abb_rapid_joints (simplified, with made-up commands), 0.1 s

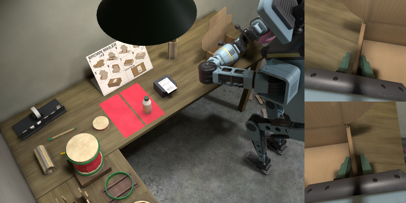R joints 109 30 -94 119 37 -95 83, 523 -118 30, 56 -15 -81, 4 -98 21, 28. L joints 113 24 -98 116 42 -98 93, 511 94 28, 53 20 -82, 4 -98 -21, 29. Torso joints 258. Base. Camera -199 1354 1531, 42 -41 -81, -72 -69 -3
T_ROB_R: MoveAbsJ [109.2,30.1,-93.9,118.9,37.0,-95.4,83.2], v10, fine, tool0;
T_ROB_R: g_MoveTo 28.3;
T_ROB_L: MoveAbsJ [112.7,23.7,-97.9,116.2,41.6,-98.3,92.7], v10, fine, tool0;
T_ROB_L: g_MoveTo 28.9;
Set_torso [258.3];
Set_base [0.0,0.0,0.0];

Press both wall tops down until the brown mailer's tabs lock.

T_ROB_R: MoveAbsJ [108.6,30.3,-96.4,117.6,34.8,-93.5,84.0], v100, fine, tool0;
T_ROB_R: g_MoveTo 27.7;
T_ROB_L: MoveAbsJ [112.3,23.9,-99.1,116.1,39.6,-98.0,93.2], v50, fine, tool0;
T_ROB_L: g_MoveTo 28.4;
Set_base [0.0,0.1,0.0];
